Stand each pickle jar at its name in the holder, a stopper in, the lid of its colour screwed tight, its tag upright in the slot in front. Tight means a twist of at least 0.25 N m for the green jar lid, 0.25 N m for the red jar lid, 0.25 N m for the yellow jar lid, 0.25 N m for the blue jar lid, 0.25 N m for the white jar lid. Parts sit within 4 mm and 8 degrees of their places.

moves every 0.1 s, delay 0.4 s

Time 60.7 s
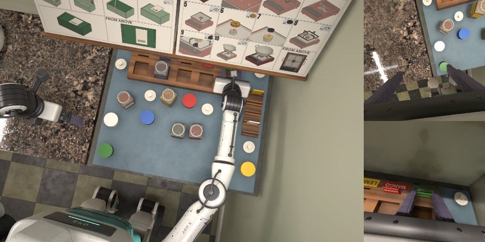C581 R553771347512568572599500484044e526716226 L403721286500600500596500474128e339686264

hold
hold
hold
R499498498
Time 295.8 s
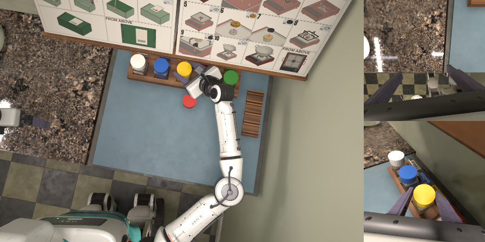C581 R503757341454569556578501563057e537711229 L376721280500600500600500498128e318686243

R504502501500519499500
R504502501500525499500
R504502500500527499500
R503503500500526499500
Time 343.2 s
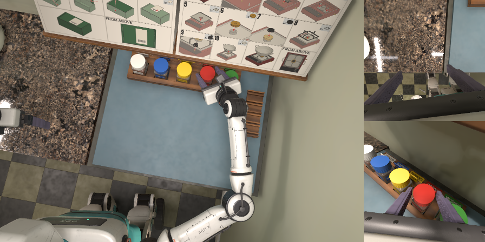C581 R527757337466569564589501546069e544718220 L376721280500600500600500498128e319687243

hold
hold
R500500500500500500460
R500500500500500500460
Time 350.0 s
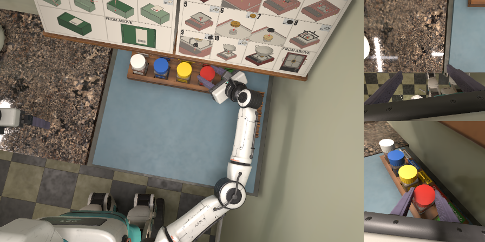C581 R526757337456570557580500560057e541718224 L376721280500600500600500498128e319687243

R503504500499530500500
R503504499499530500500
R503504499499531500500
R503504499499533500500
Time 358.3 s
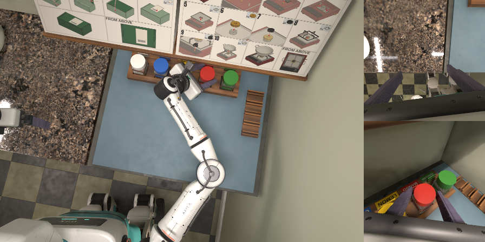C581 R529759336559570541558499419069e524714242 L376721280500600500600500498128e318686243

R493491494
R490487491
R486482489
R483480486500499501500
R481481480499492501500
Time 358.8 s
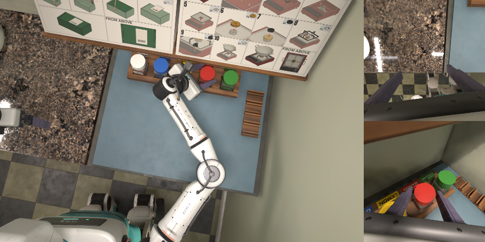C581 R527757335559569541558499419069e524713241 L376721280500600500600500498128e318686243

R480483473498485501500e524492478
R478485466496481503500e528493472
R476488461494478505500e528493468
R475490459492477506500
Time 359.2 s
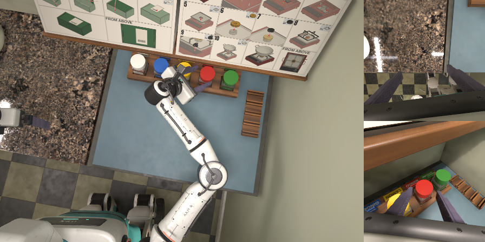C581 R520748329556570545563500422069e527710239 L375722280500600500600500498128e318686243

R475491458490477507500
R477493462490480506500
R480494468491484504500
R486496477494490502500
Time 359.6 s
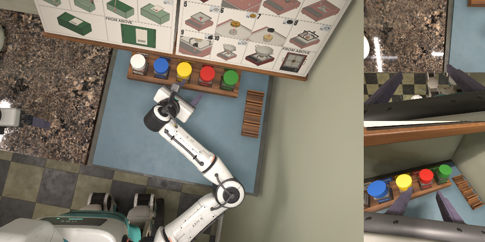C581 R509742312535576554584500446069e539708226 L376721280500600500600500498128e319687243

R492497486496495501500
R496498494
hold
hold
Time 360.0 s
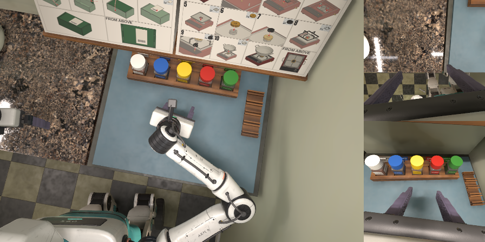C581 R501739298518584552595500467069e544707218 L376721280500600500600500498128e319687243

hold
hold
hold
hold
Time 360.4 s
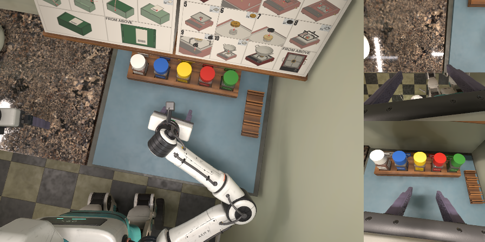C581 R500739296517585550595500469069e544707218 L376721280500600500600500498128e319687243

hold
hold
hold
hold
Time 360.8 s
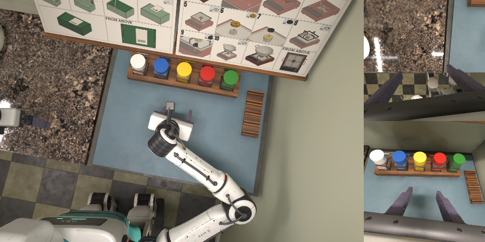C581 R500739296517585550595500469069e544707218 L376721280500600500600500498128e319687243

hold
hold
hold
hold
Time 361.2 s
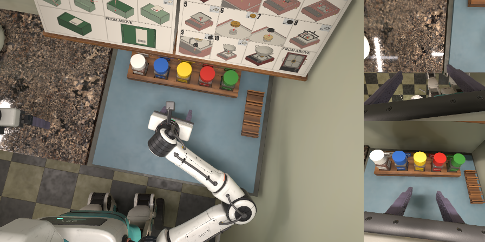C581 R500739296517585550595500469069e544707218 L376721280500600500600500498128e319687243

done
